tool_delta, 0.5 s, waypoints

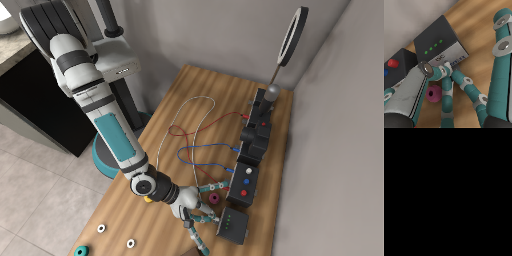R 54 666 86, 76 59 -29, -55 81 21, 7, tips 0 -8 144, 97 -32 141, 10 10 147, -9 9 147, -104 -34 137. Camera 719, -1 85 53, 100 1 0

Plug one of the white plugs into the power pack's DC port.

R501496504528500500493t500503499i499500500m494495497r506495497l504502502
